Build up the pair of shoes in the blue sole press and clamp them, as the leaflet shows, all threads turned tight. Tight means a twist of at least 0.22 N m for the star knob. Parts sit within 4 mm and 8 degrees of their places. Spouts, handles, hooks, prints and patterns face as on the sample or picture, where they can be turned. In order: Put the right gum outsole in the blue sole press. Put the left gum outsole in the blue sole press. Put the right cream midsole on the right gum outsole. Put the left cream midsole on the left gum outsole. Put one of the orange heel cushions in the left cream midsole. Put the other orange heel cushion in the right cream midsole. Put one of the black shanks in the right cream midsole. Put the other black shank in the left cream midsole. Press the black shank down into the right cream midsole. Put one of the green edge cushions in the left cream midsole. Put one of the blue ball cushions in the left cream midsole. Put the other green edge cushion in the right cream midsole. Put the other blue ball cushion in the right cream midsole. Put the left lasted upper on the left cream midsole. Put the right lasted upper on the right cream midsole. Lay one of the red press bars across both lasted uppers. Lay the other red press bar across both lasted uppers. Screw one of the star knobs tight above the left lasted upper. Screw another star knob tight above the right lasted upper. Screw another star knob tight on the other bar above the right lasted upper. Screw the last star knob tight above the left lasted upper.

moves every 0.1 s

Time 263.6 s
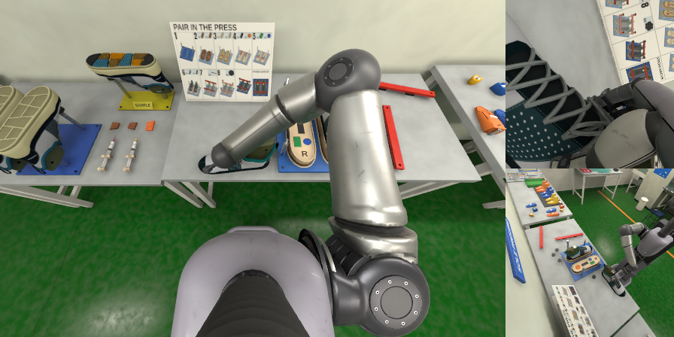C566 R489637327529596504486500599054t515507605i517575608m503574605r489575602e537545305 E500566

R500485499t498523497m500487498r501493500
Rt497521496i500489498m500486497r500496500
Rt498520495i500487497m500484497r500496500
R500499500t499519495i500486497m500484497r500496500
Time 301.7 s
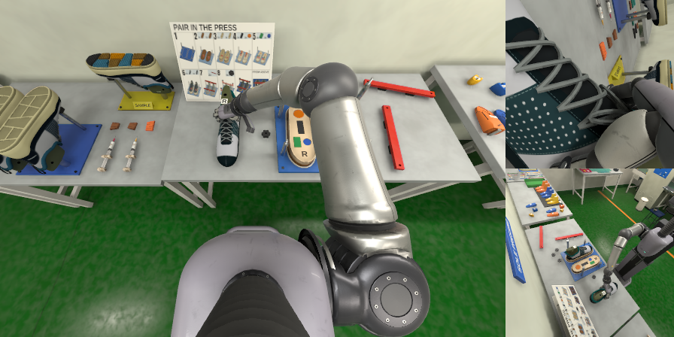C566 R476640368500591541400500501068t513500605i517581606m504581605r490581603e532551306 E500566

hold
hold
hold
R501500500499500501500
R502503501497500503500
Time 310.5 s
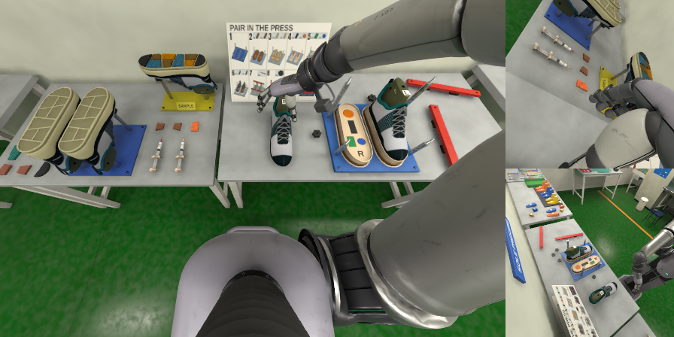C566 R518589331499600496408500539081t513490603i518589604m503590605r489590602e547503265 E500566

R520502499
R542505499500501500500
R551508504499505500500e516504504
R547509509499510501500e510505507
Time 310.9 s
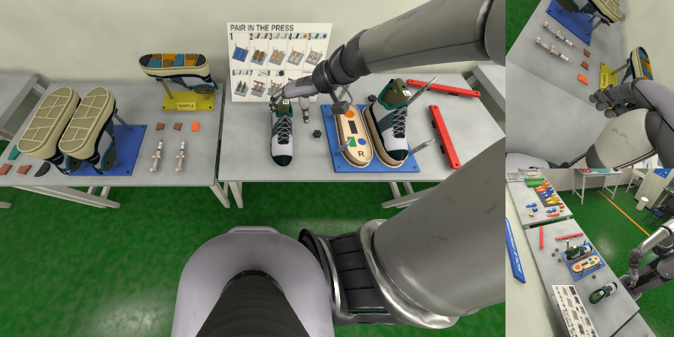C566 R531591331498600496409500542081t513490603i518589604m503590605r489590602e551504266 E500566

R533508513498519501500e502503507
R521507514497527501500e497501503
R513506514497533502500
R508505513497535502500
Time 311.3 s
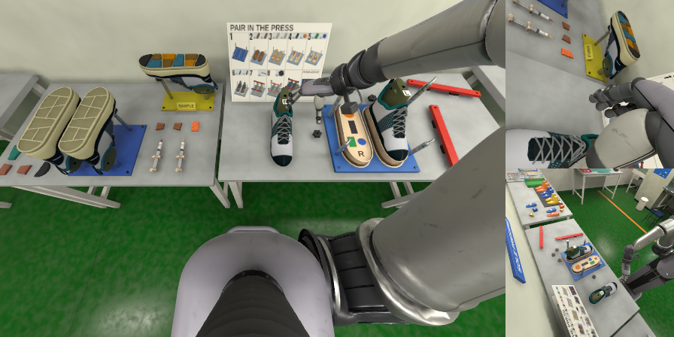C566 R538593335495600494423500564081t513490603i518589604m503590605r489590602e551505267 E500566

R505504513497536503500
R502504513498536503500
R500505512498535503500e488498499
R499505512499535504500
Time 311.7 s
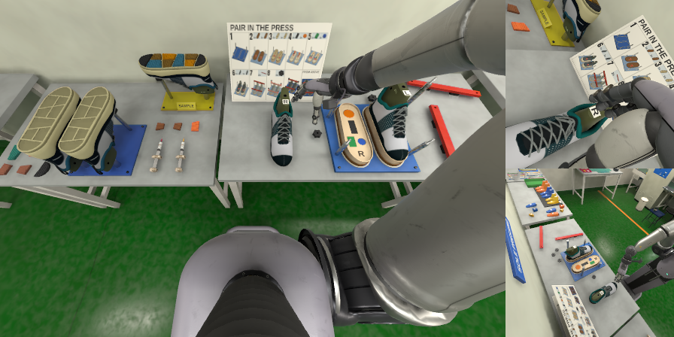C566 R540595340488599495461500592081t513490603i518589604m503590605r489590602e546504267 E500566

R498505511499535504500
R498505512499535504500
R496505511499535504500
R495505511500535504500e482501503
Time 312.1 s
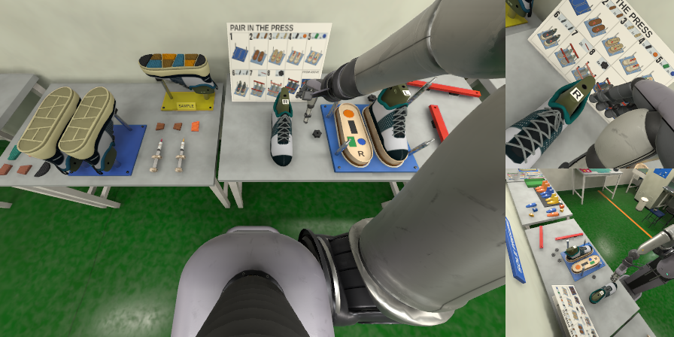C566 R539597344482598499497500600081t513490603i518589604m503590605r489590602e540504268 E500566

R494506511501535504500e484502503
R495506510502535504500e484503505
R494506510502535504500e486504506
R493506509501535504500e486505508
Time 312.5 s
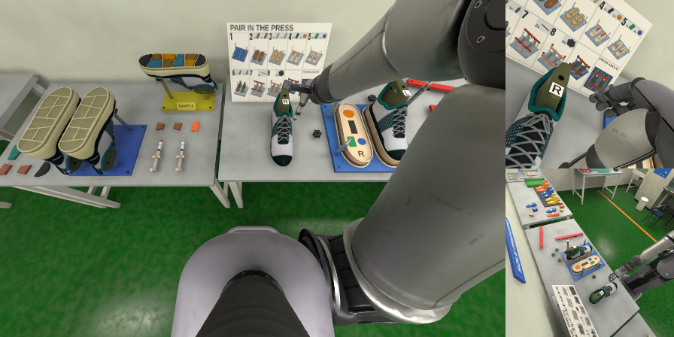C566 R538599348479597509538500593081t513490603i518589604m503590605r489590602e535505269 E500566

R493506510502535504500e484507510
R493507510503535503500e484508512
R493509509503535503500e483511514
R492509509504535503500e482513515
